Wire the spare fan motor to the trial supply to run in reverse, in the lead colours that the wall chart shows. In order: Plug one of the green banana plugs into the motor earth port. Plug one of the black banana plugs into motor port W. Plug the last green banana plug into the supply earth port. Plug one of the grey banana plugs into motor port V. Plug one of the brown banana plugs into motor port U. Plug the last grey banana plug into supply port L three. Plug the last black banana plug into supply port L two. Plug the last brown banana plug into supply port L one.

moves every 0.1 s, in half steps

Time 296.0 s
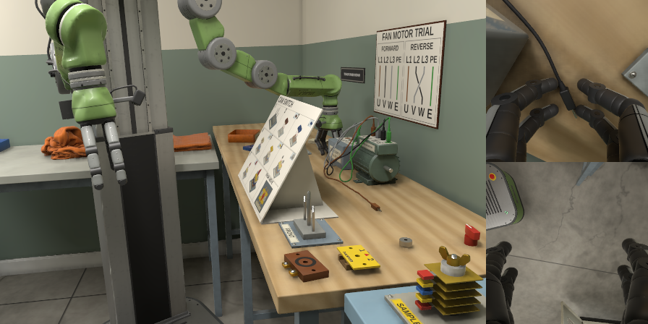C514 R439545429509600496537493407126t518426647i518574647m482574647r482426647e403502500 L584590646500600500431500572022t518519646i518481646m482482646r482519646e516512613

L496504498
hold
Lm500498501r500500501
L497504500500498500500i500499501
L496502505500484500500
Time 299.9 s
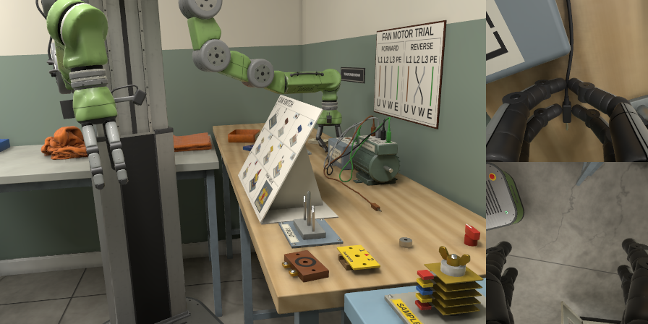C514 R440545429509600496537493407126t518426647i518574647m482574647r482426647e403502500 L582584642500600500403500523000t519508647i518491647m482486646r482514646e512511610

L497488502t500495500i500505500
Lt500494499i500506499
L498498501t500493499i500508499
Lt500496498i500505498m500501500r500499500
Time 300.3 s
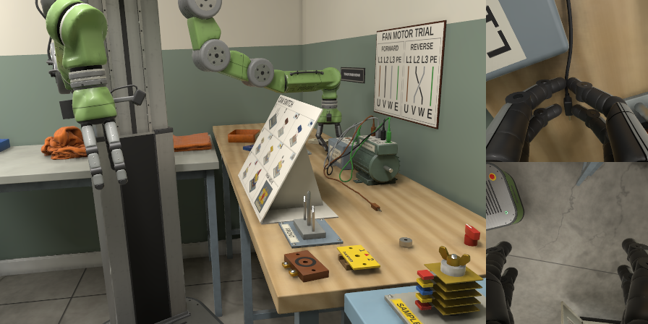C514 R440545429509600496537493407126t518426647i518574647m482574647r482426647e403502500 L582583642500600500403500523000t519506649i518491649m482486646r482514646e513510610

Lt500479488i500528483m500524488r500476488
L497498500t500466476i500546464m500542472r500458472
Lt500458467i500553449m500547460r500453460
Lt500462469i500550452m500541464r500458464
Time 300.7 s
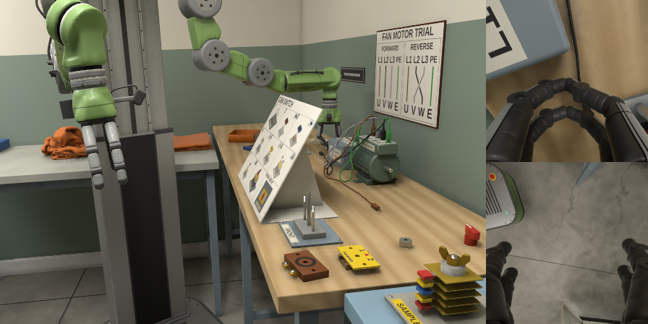C514 R439545429509600496537493407126t518426647i518574647m482574647r482426647e403502500 L582583642500600500403500523000t519502646i518495646m482496642r482505642e513510610

Lr500459465
Lm500541465
L496498501500498500500t500466472i500548456m500539468r500461468
L491498502500496500500t500481485i500532476m500524484r500476484
L484498502500492500500t500505498i500503496m500498500r500502500
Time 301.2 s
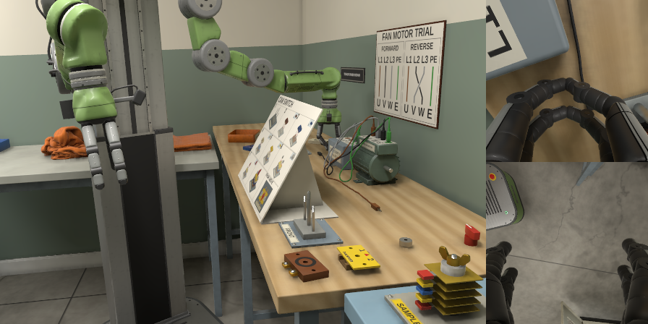C514 R440545429509600496537493407126t518426647i518574647m482574647r482426647e403502500 L582583642500600500402500522000t519503646i518494647m482496643r482505643e512510610

L478498504500484500500t499518501i500485500m500483504r500516504
L476498505502478499500t499517501i500483501m500483504r500517504
L478504504502476499500r500514503
L482508503500476500500i500493501
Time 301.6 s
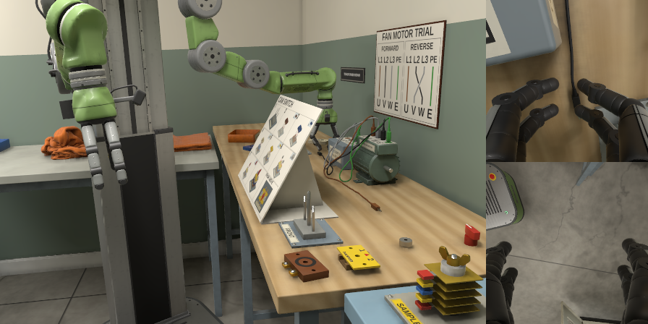C514 R439545429509600496537493407126t518426647i518574647m482574647r482426647e403502500 L578584642500600500401500510020t518519646i518483646m482482646r482518646e508511609

L485514503500478500500m500498500
L490518503500482500500
L493522500500490500500t500499500m500501500r500499500
L496522501r500499500
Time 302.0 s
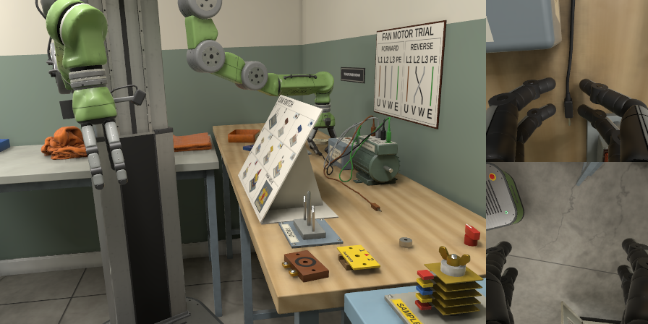C514 R440545429509600496537493407126t518426647i518574647m482574647r482426647e403502500 L576588643500600500400500495027t518522646i518479647m482479647r482522646e507513609

L496516501
L496508501
hold
L497502500
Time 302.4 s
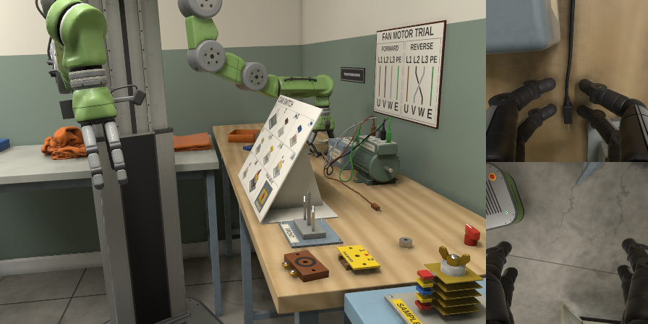C514 R439545429509600496537493407126t518426647i518574647m482574647r482426647e403502500 L575590643500600500400500495026t518521646i518479647m482479647r482521646e507513609

hold
Lm500499500
Lt500497500i500504500m500504500r500496500
Lt500496500i500505500m500505500r500495500
hold
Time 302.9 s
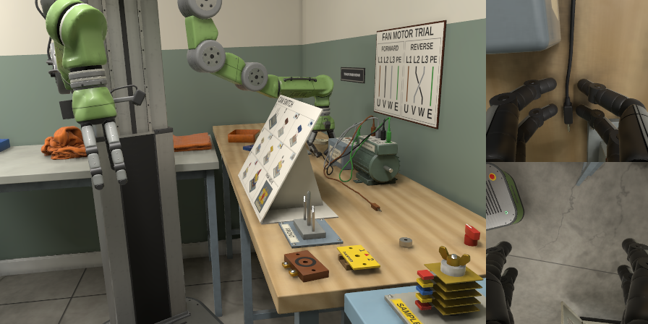C514 R439545429509600496537493407126t518426647i518574647m482574647r482426647e403502500 L576590643500600500400500495022t518518646i518481647m482482647r482519646e507513609

Lt500496500i500505500m500505500r500495500
Lt500496500i500505500m500505500r500495500
Li500505500m500505500r500495500
Lt500496500i500505500m500505500r500495500
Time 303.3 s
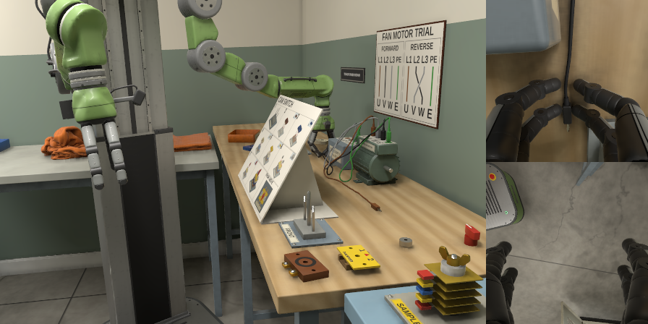C514 R439545429509600496537493407126t518426647i518574647m482574647r482426647e403502500 L576590643500600500400500495012t518514646i518486646m482487647r482514647e507513609

Lt500496501i500505500m500505500r500498500
Li500505500m500500499r500500499
Lt500496500i500505500m500500499r500500499
Lt500495500i500505500
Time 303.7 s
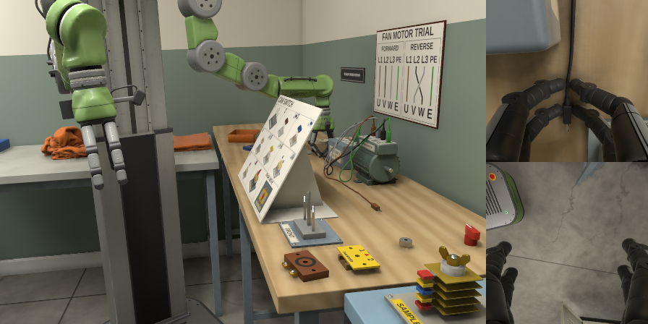C514 R439545429509600496537493407126t518426647i518574647m482574647r482426647e403502500 L575590643500600500400500495002t518510647i518491647m482487647r482514646e507513609

Lt500495500i500505500
Lt500495500i500505500
Lt500493499i500507499r500501500
Lt500492499i500508499
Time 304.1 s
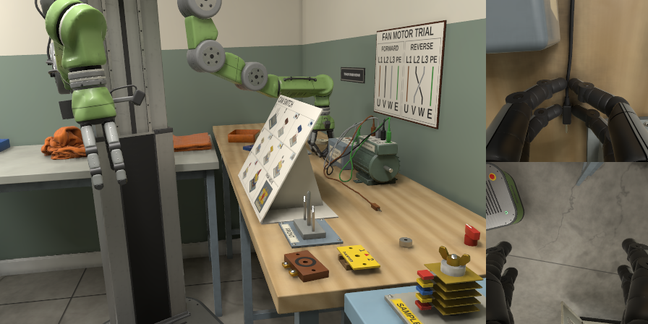C514 R439545429509599496537493407126t518426647i518574647m482574647r482426647e403502500 L575590643500600500400500495000t518508648i518492648m482487646r482514646e507513609

Lt500485493i500520490m500517493r500483493
Lt500470480i500540471m500537477r500462477
Lt500458467i500553449m500549459r500449459
Lt500458466i500553448m500549458r500450458
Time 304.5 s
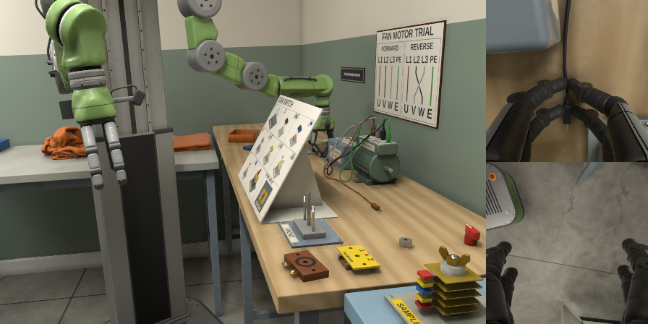C514 R439545429509600496537493407126t518426647i518574647m482574647r482426647e403502500 L576590643500600500400500495000t518504647i518495647m482490645r482511645e507513609

Lt501462469i500550451
L497498500m500548459
L498490501
L501478502
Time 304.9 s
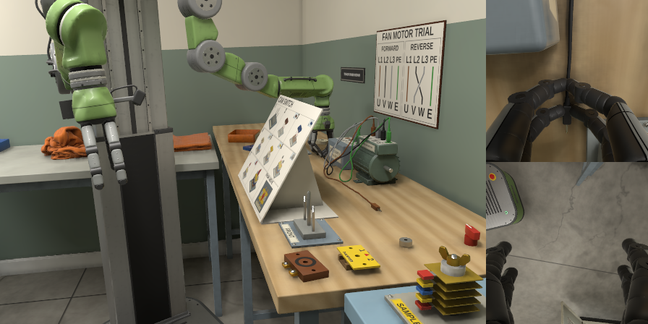C514 R439545429509600496537493407126t518426647i518574647m482574647r482426647e403502500 L575590643500600500400500495000t518503646i518495647m482490645r482511645e507513609

L504462502
L503458500
L500474500
hold
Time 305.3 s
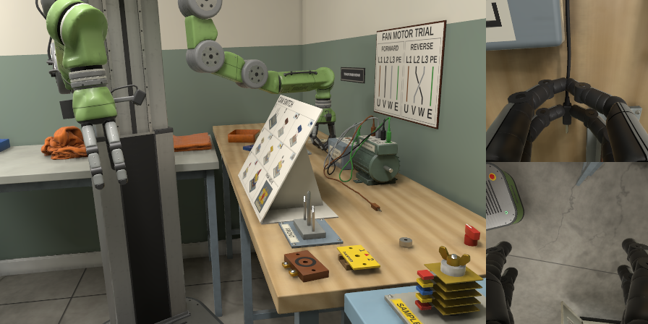C514 R439545429509600496537493407126t518426647i518574647m482574647r482426647e403502500 L576583643500600500400500495000t518503646i518495647m482490645r482511645e507511609

hold
hold
L498498501
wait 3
L499474496496494491500
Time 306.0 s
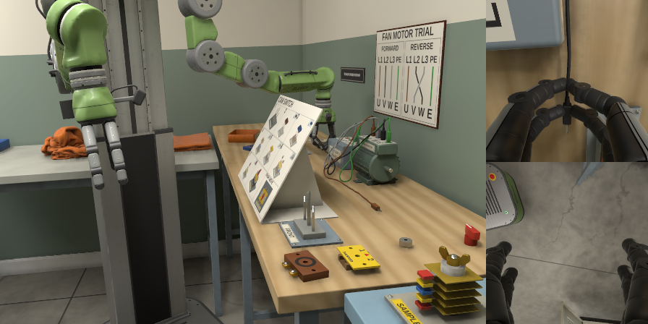C514 R439545429509600496537493407126t518426647i518574647m482574647r482426647e403502500 L576583643500600500400500495000t518503646i518495647m482490645r482511645e507511609

L502448489490488483500
L501430482483482473500
L502424476477480465500
L504428472473480460500
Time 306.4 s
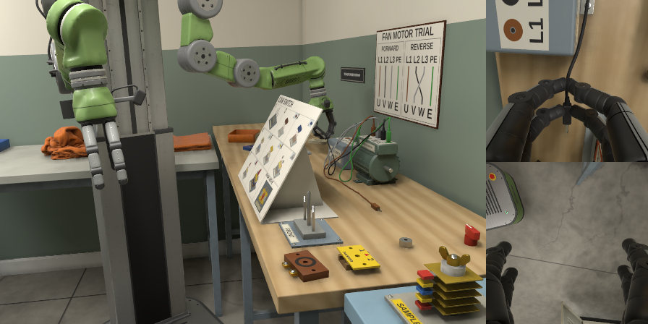C514 R440545429509600496537493407126t518426647i518574647m482574647r482426647e403502500 L578570639519598491403517483000t518503646i518495647m482490645r482511645e499510607

L506438468470482460500
L508450467468482459500
L509460468466484460500
L510468470464484462500
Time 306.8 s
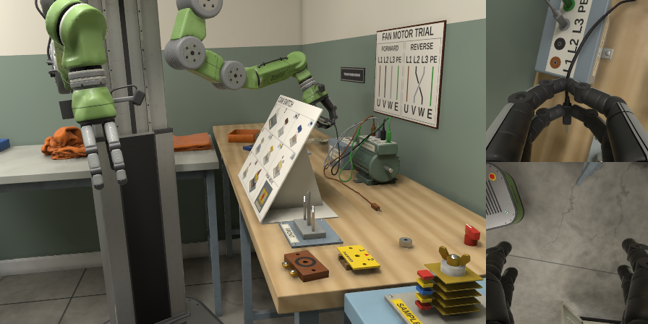C514 R439545429509600496537493407126t518426647i518574647m482574647r482426647e403502500 L581558631548584475415538465000t518503646i518495647m482490645r482511645e488512603

L509474471463486463500
L509480471461486467500
L510484473459486468500
L513488473458484469500
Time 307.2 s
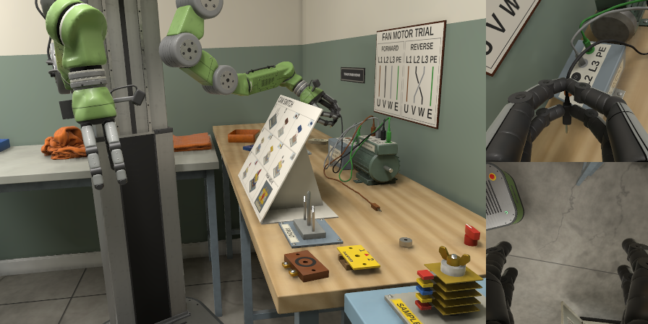C514 R439545429509600496537493407126t518426647i518574647m482574647r482426647e403502500 L584553625570560461430545444000t518503646i518495647m482490645r482511645e481515600

L514494475457484472500
L515496477457484475500
L515500479455484476500
L516504481455484479500
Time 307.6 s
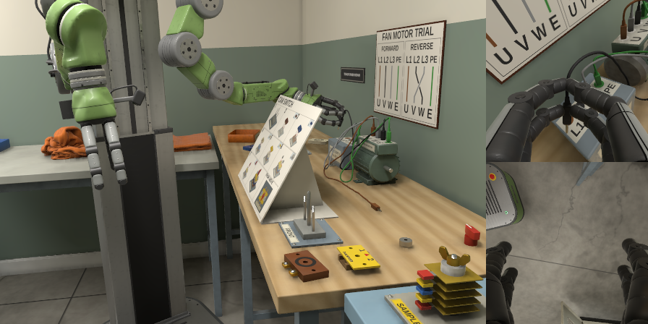C514 R439545429509600496537493407126t518426647i518574647m482574647r482426647e403502500 L587551620582536456444538426000t518503646i518495647m482490645r482511645e478519598

L519506481454482482500
L520510483452482486500
L521512487452484488500
L518512491461486491500
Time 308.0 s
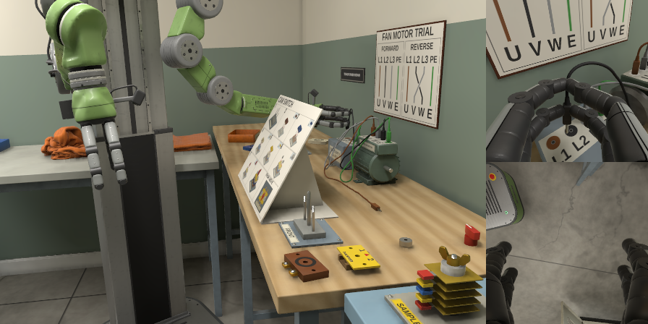C514 R439545429509600496537493407126t518426647i518574647m482574647r482426647e403502500 L592553616591510459458515411000t518503646i518495647m482490645r482511645e478523597

L514510495471490494500
L506504498485494496500
L500502500
hold
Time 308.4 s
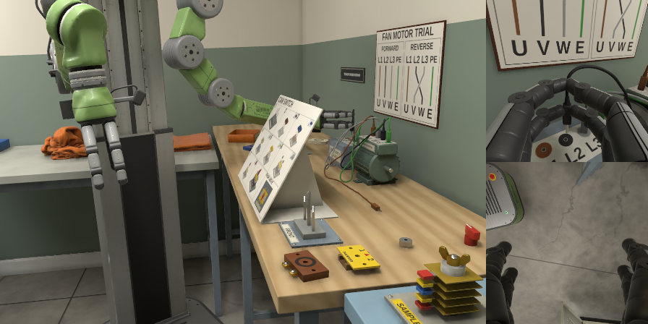C514 R439545429509600496537493407126t518426647i518574647m482574647r482426647e403502500 L595554615593500464464500407000t518503646i518495647m482490645r482511645e478525597

hold
L496502501
L494504502
L494506505
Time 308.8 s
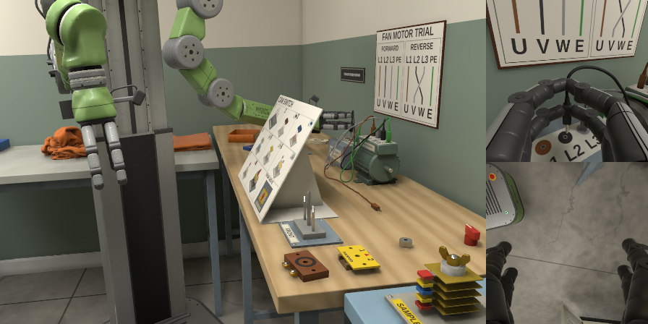C514 R439545429509600496537493407126t518426647i518574647m482574647r482426647e403502500 L594555615593500464464501407000t518503646i518495647m482490645r482511645e478525597

L495508504503502500500
L498508501
L503508500
L504508499
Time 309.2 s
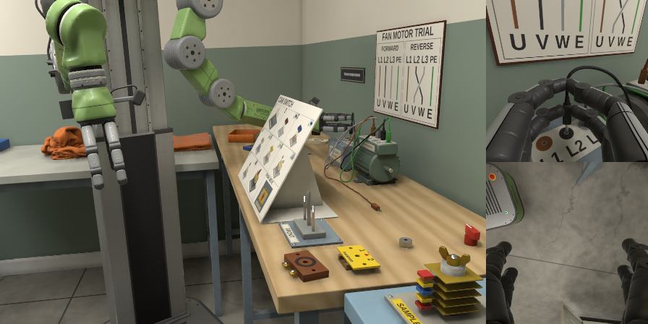C514 R439545429509600496537493407126t518426647i518574647m482574647r482426647e403502500 L595557615593500463463502407000t518503646i518495647m482490645r482511645e479525597

L506506498
L503504498
L502504499
L498506501
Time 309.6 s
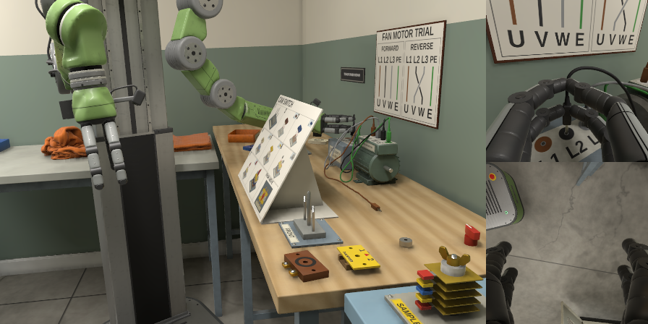C514 R439545429509600496537493407126t518426647i518574647m482574647r482426647e403502500 L596558615593500463463502407000t518503646i518495647m482490645r482511645e480526598

L496506501
L496508501
L496510501
hold
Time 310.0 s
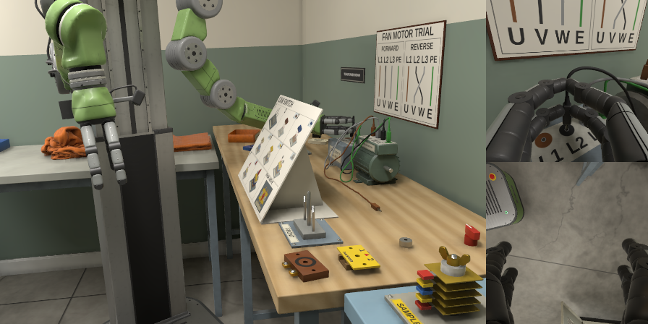C514 R439545429509599496537493407126t518426647i518574647m482574647r482426647e403502500 L595559615593500463463502407000t518503646i518495647m482490645r482511645e480526598

hold
hold
L498514501
L498522501
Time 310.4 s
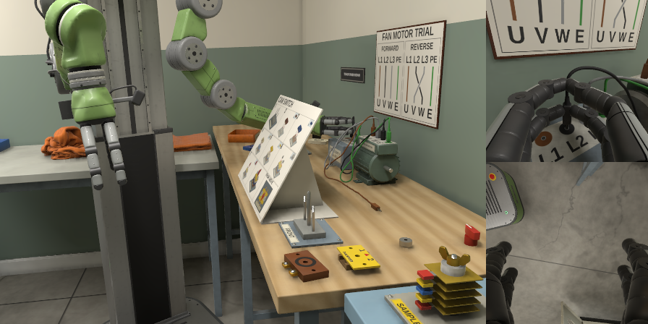C514 R439545429509599496537493407126t518426647i518574647m482574647r482426647e403502500 L595561615593500463463502407000t518503646i518495647m482490645r482511645e481526598

L497528500
L499532498
L500536497t500463470
L500542497
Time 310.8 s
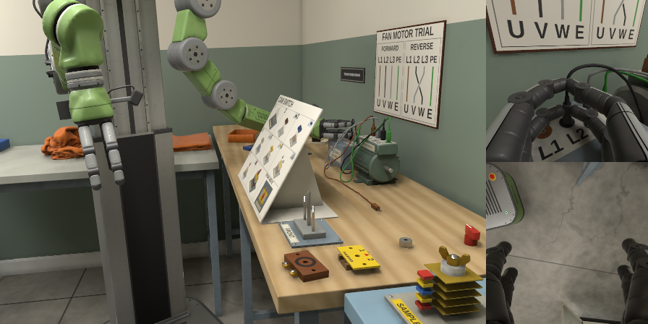C514 R438545429510599496537493407126t518426647i518574647m482574647r482426647e403502500 L595563615593499463463503407000t518503646i518494647m482490645r482511645e482527600

L502538499
L500540497r500451459
L502540496
L502536496
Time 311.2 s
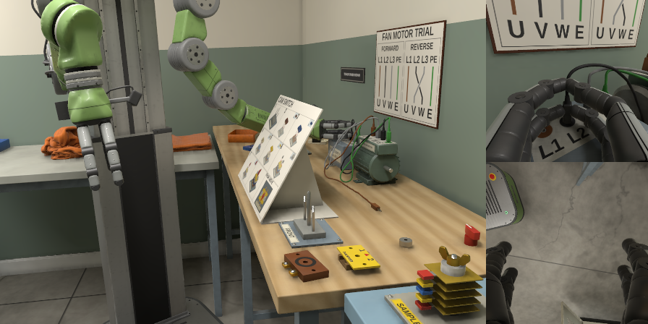C514 R438545429510599496537493407126t518426647i518574647m482574647r482426647e404502500 L595563616593498463463503407000t518503646i518494647m482490645r482511645e483527600

L502522496
L500508497
L500504497
hold
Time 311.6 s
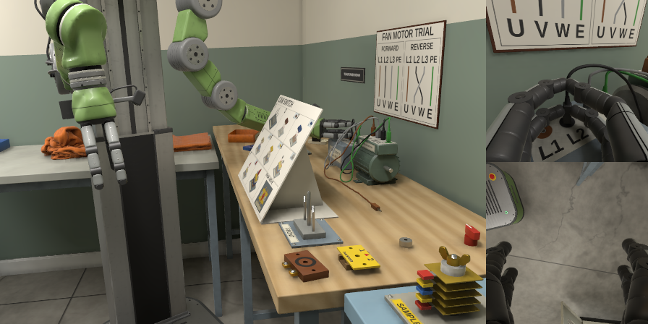C514 R439545429509599496537493407126t518426647i518574647m482574647r482426647e404503500 L595563615593500463463502407000t518503646i518494647m482490645r482511645e481527599

hold
hold
Lt500477484i500539470m500534478r500465477
Lt500511499i500502495m500497497r500503497
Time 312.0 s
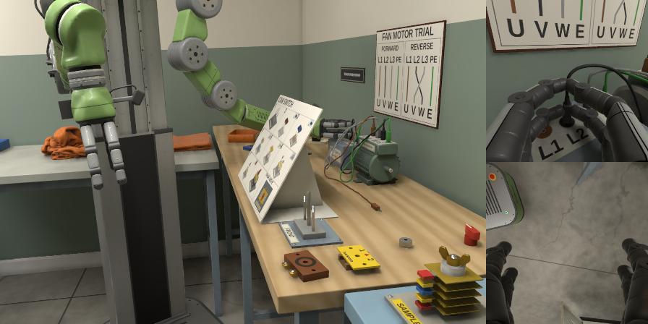C514 R439545429509599496537493407126t518426647i518574647m482574647r482426647e404502500 L595563615593500463463502407000t518504646i518495647m482490645r482511645e481527599

Lt500530505i500484503m500491498r500509498
Lt500538506i500477506m500490498r500510498
Lt500538503i500477506m500488499r500512499
Lt500538497i500476504m500493502r500506502
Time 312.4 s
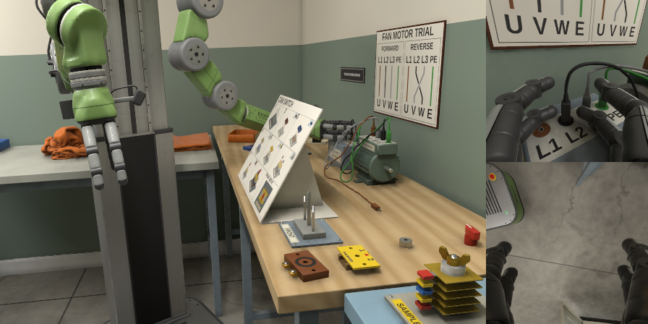C514 R440545429509600496537493407126t518426647i518574647m482574647r482426647e403502500 L595564615593501463463502407054t518545651i518475651m482479643r482522643e481527599

Lt500526495i500478501m500499503r500501503
Li500478499r500497503
Li500481498m500504502
Li500482497
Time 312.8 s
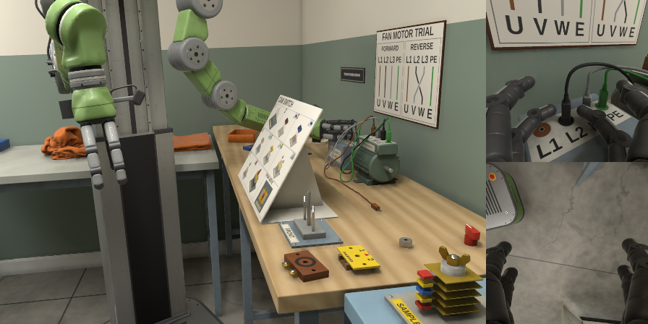C514 R439545429509599496537493407126t518426647i518574647m482574647r482426647e403502500 L595563615593500463463502407100t518566647i518450651m482479646r482520646e481527599

Li500482496
Li500487496
L497498502t500491501i500493497m500499500
L483496507t500480500i500503498m500499500
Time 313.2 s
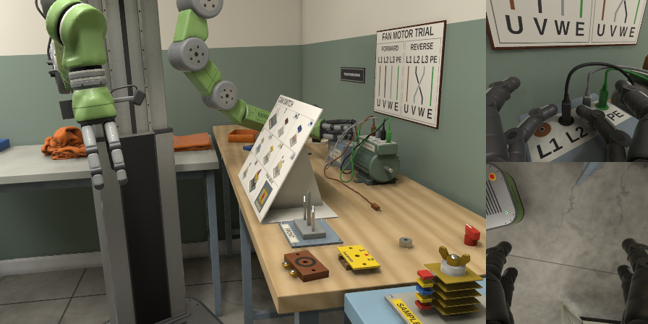C514 R439545429509600496537493407126t518426647i518574647m482574647r482426647e403502500 L595563615593501463463502407110t518562647i518436647m482480647r482520646e481527599

L469492512t500478500i500510499
L460486517t500482499i500511499
L462474516500500497500t500487500i500512500
L488442514508506487500t500488500i500513500
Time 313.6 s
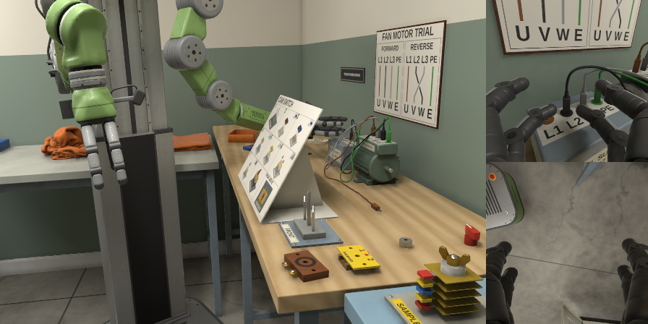C514 R439545429509600496537493407126t518426647i518574647m482574647r482426647e403502500 L587559618593500463463503407074t518539647i518449646m482480647r482520646e477527597

L519408509517512475500t500488500i500513500
L539388496526516468500t500488500i500512500
L545386480534518465500t500488500i500512500
L542394462538516464500t500495500i500512500
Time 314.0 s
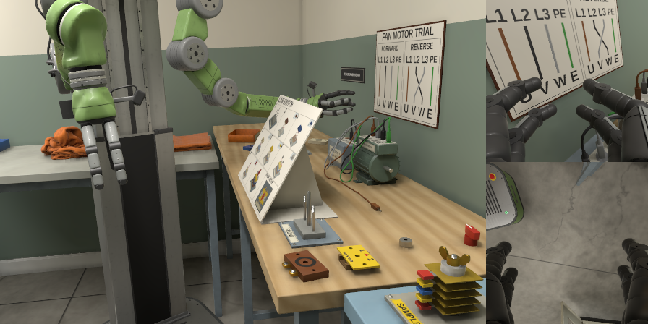C514 R439545429509600496537493407126t518426647i518574647m482574647r482426647e403502500 L596536615586488451456531416044t518524647i518464646m482480647r482520646e481525600

L537408446541514468500t500495500i500512500
L532422432545512470500t500497500i500512500e520486500
L529434424546510471500t500499500i500508500m500501500r500501500e515486494
L526448417548508474500t500492498i500508498m500511497r500490497e509490488
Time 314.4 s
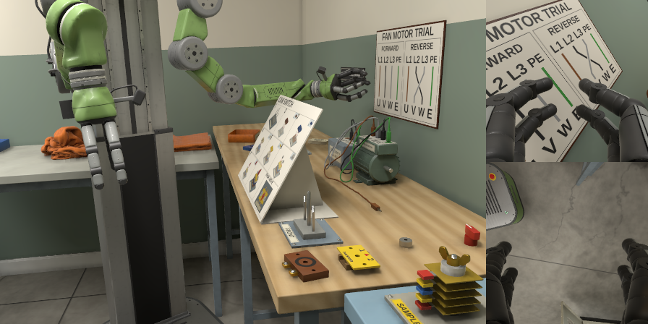C514 R439545429509600496537493407126t518426647i518574647m482574647r482426647e403502500 L603521600579489440461565435029t518521647i518476646m482480647r482520646e486522600

L522458412551506478500t500499500i500501500m500501500r500500501e504492485
L519468407553504481500t500498500i500503500m500502500r500499500
L516476404553502484500t500503501i500502501m500495501r500505502
L513486403552502487500
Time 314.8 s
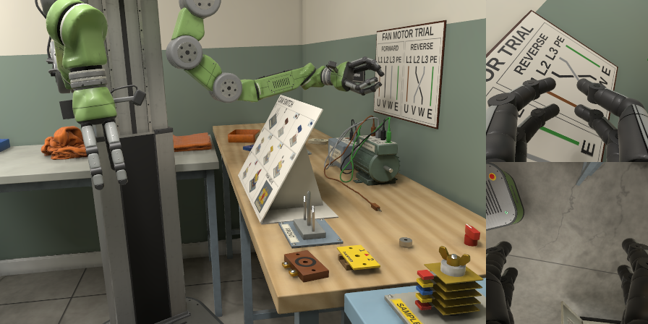C514 R439545429509600496537493407126t518426647i518574647m482574647r482426647e403502500 L607516582577500436469587462024t518519646i518479646m482483646r482518646e486521596

L511490403553502488500
L508498402556504491500r500501500
L506502404555504494500
L503506406554504495500
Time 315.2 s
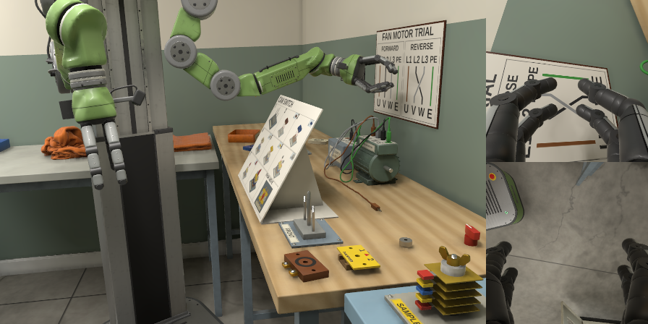C514 R439545429509600496537493407126t518426647i518574647m482574647r482426647e403502500 L610516559576523440475597505024t518520647i518480646m482480646r482520647e486518592

L501512410555506497500
L499516414556508499500
L497520415556510501500
L495524419554512503500
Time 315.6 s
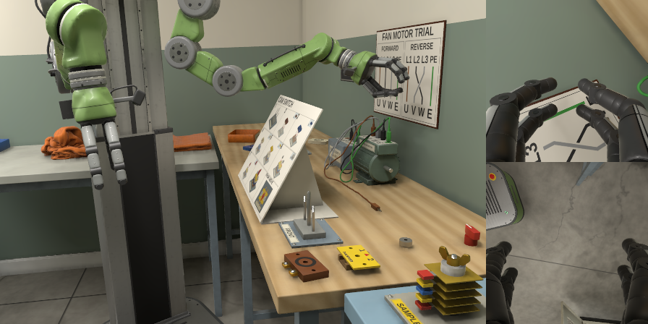C514 R439545429509600496537493407126t518426647i518574647m482574647r482426647e403502500 L610521540573545449478587544024t518520647i518480646m482480646r482520647e490515587

L493526423554514505500
L491526427554516505500
L489528431552518507500
L485530436550522508500
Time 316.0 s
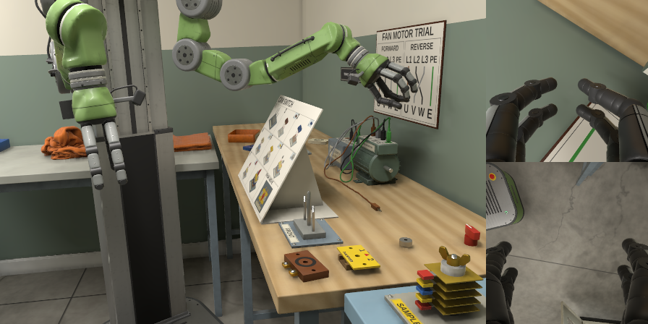C514 R439545429509600496537493407126t518426647i518574647m482574647r482426647e403502500 L608527525565565462482562576024t518520647i518480646m482480646r482520647e498510579

L486532441549524509500
L484532445547528510500
L481532447545530511500
L480534453543532511500
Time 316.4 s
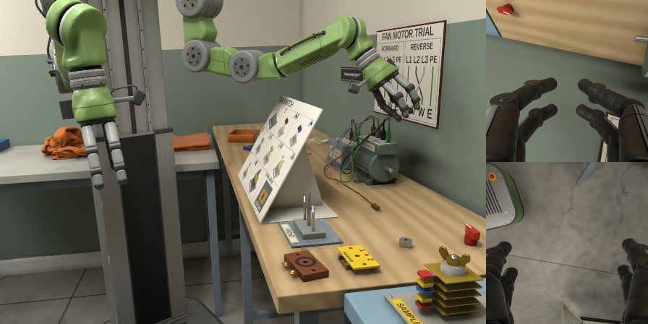C514 R439545429509600496537493407126t518426647i518574647m482574647r482426647e403502500 L605535513553581475497532595024t518520647i518480646m482480646r482520647e506504569

L481536457541534512500
L479536461539538513500
L478536464537540513500
L478538469534540512500
